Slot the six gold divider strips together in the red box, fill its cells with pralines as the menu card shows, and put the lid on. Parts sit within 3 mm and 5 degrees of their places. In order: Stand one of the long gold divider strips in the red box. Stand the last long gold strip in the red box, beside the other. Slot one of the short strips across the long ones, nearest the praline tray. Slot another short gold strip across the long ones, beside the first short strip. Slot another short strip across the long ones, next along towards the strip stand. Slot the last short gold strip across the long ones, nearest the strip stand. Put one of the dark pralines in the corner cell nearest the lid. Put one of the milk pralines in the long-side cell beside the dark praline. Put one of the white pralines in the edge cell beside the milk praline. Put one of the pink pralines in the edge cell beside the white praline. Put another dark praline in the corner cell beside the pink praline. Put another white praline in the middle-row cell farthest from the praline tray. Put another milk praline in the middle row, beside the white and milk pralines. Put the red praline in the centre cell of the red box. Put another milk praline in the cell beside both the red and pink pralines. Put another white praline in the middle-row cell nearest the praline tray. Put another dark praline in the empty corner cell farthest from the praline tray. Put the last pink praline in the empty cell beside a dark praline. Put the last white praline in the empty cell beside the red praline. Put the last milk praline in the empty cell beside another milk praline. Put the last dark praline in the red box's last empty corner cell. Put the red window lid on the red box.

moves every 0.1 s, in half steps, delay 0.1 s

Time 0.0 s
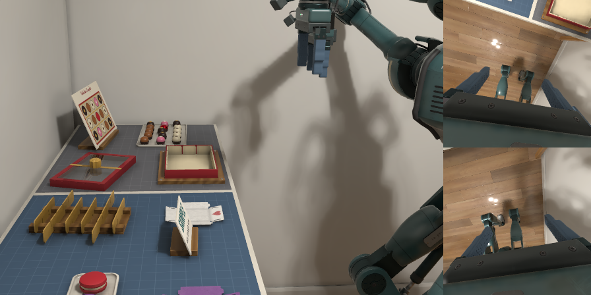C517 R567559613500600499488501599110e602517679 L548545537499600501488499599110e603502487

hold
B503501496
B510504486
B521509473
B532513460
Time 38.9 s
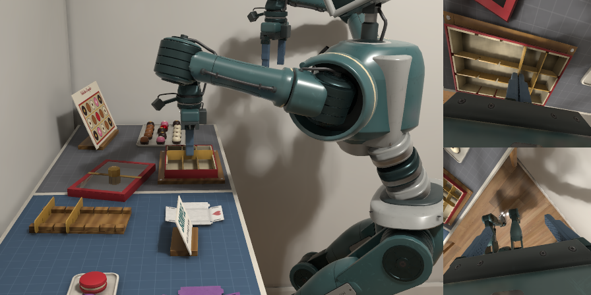C517 R539559642500600499546501589110e605517677 L480612584501600501491499600001e478537511

L500516500
L500514500
L500510500
hold
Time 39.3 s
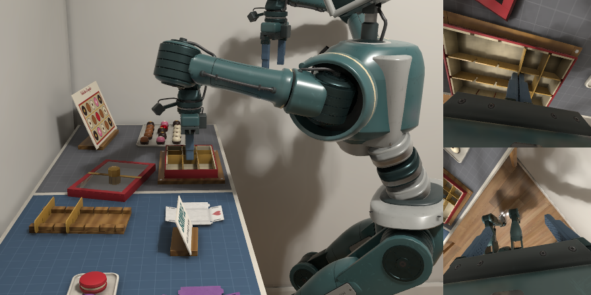C517 R540559642500600499546501589110e605517677 L480614584501600501491499600001e478539511

hold
L500506500500500500515
hold
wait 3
L498502500
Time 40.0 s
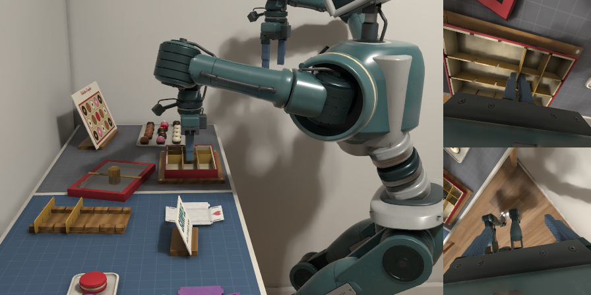C517 R539559642500600499546501589110e605517677 L480615584501600501491499600011e478539511

hold
hold
L497486494500498500500
L492462485500494500500
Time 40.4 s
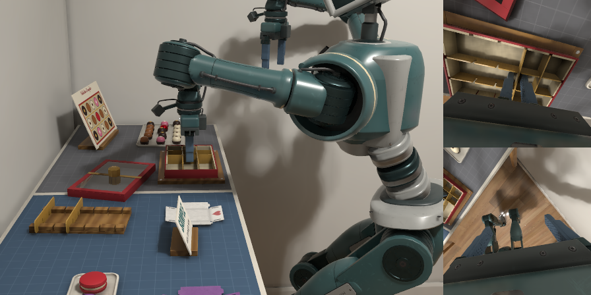C517 R539559642500600499546501589110e605517677 L480615584501600501491499600016e478539511

L479452464500486500500
L464460438500474500500e508476436
L453474420500466500500
L450484416500462500500
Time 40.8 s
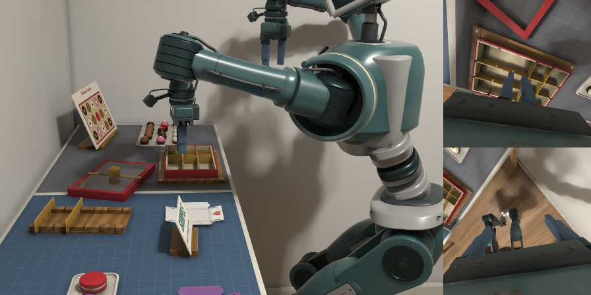C517 R539559642500600499546501589110e605517677 L474606574501600501477499597016e479535502

L451492418498462500500
L453496421498462500500
L456500425498464500500
L456502425500464500500e519504443
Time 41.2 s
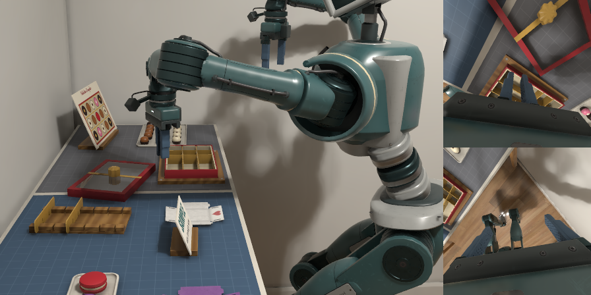C517 R539559642500600499546501589110e605517677 L463604556500600501450499586016e482536486

L456500425500462500500
L458498427498462500500
L458500429498462500500
L456502429500462500500
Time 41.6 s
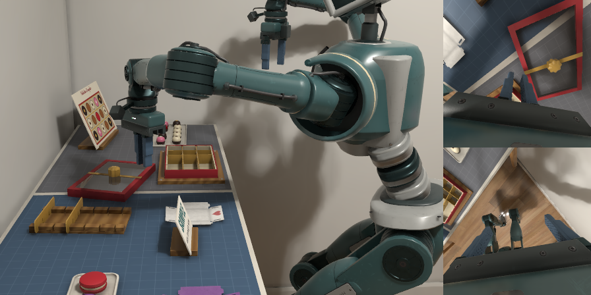C517 R539559642500600499546501589110e605517677 L454604539500600501427500569016e486537474

L456500429500464502500
L456500427498464500500
L456500427498462500500
L456500425500462500500e515506476
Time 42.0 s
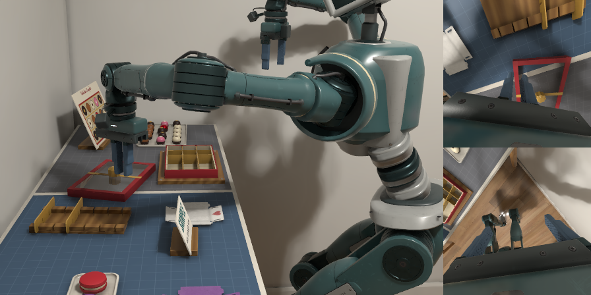C517 R539559642500600499546501589110e605517677 L444604523500600500411500545016e490541465

L453500421500464500500e515502478
L451500420500464500500
L453502421498464500500
L455504423498468500500
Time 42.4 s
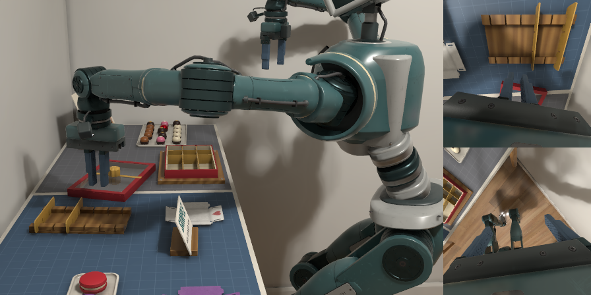C517 R539559642500600499546501589110e605516677 L434604506500600501402500518016e493542460

L461506437500474500500
L469508452500480502500
L480508470500488502500
L492504487
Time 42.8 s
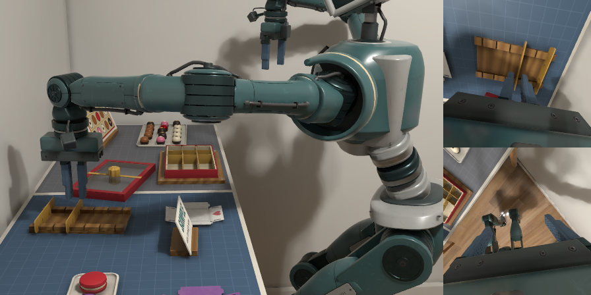C517 R539559642500600499546501589110e605516677 L427606493500600500400500500016e494544459

hold
hold
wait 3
L500500502
hold
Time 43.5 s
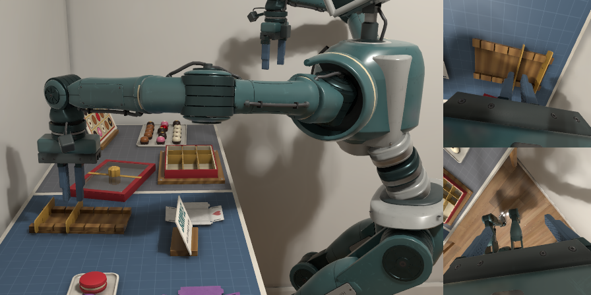C517 R539559642500600499546501589110e605516677 L426606492500600500400500499016e494544459

hold
hold
L500518500
L500536500
L500538500
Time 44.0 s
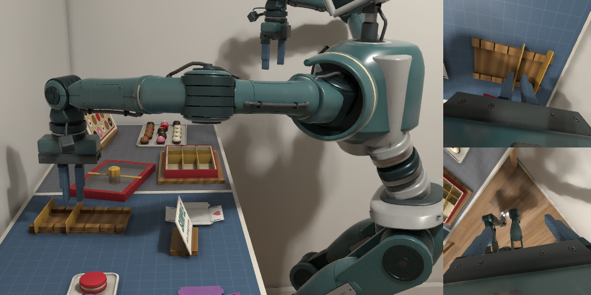C517 R540559642500600499546501589110e605516677 L426607492500600500400500499016e494545459

L500530500
L500518500
hold
hold
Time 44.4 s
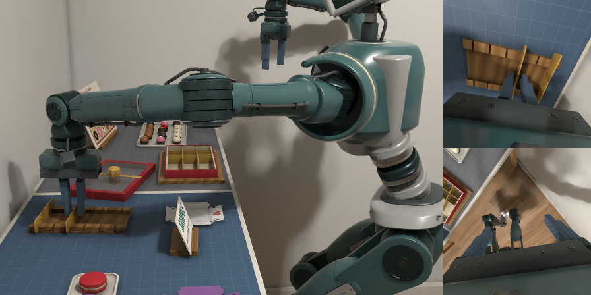C517 R539559642500600499546501589110e605516677 L426614492500600500400500499016e493546460

L500498500500500500484
hold
hold
hold
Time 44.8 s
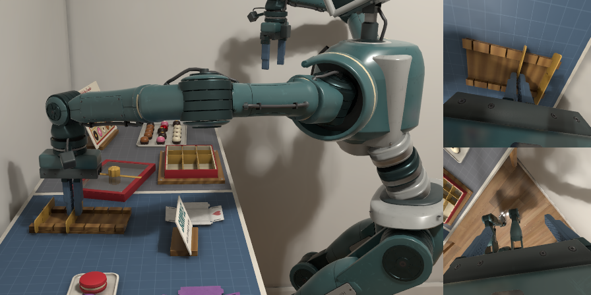C517 R539559642500600499546501589110e605516677 L426614492500600500400500499002e493546460

hold
hold
L500470500
L505442507500504500500e504476499
L525442537500516500500e508474497
